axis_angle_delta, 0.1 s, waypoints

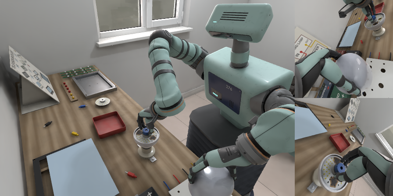R 505 17 127, 0 0 -100, 28 -96 0, 33, tips 13 16 105, 18 62 106, 3 62 105. L 448 299 193, 0 0 -100, -91 41 0, 81, tips 13 13 102, 18 -89 104, 3 -89 105. Base. Camera 696 475 591, -33 -77 -54, -92 39 0

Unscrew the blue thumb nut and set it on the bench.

right position: -0.1 0.0 0.0; rotation: 0.00 0.00 -1.00 47.1; gripper: 2.4; thumb: 0.0 0.5 0.0; index: 0.0 -0.6 0.0; middle: 0.0 -0.5 0.0
left position: 0.1 0.0 0.0; rotation: 0.43 -0.57 0.70 0.5; gripper: 7.4; thumb: -0.1 -1.9 0.3; index: -0.2 2.8 0.3; middle: 0.1 1.3 0.1
base: 0.0 0.1 0.0
